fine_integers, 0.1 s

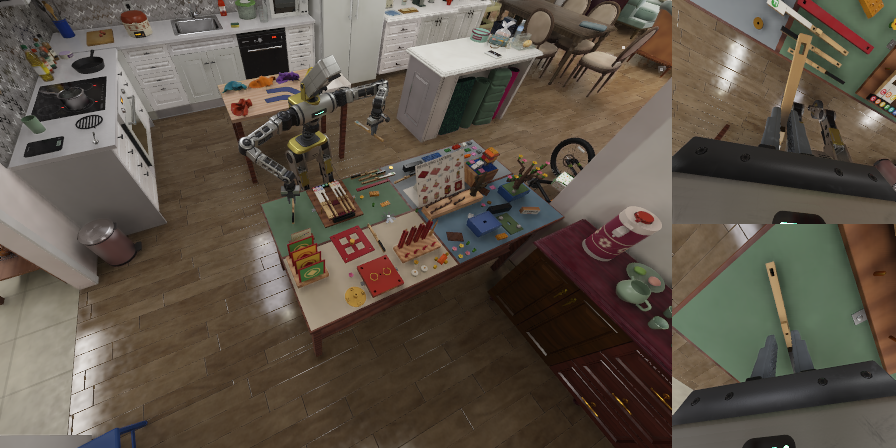R 357 -409 72, 0 0 -100, 57 82 0, 21. L 350 271 283, 0 0 -100, 0 -100 0, 11. Base. Camera 1416 -962 1407, -45 40 -80, 63 77 3
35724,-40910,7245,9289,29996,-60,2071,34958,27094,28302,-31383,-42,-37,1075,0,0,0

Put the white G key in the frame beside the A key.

35654,-40723,6545,9297,29993,-55,2071,34945,27098,28340,-31382,-41,-31,0,-1,-1,-2
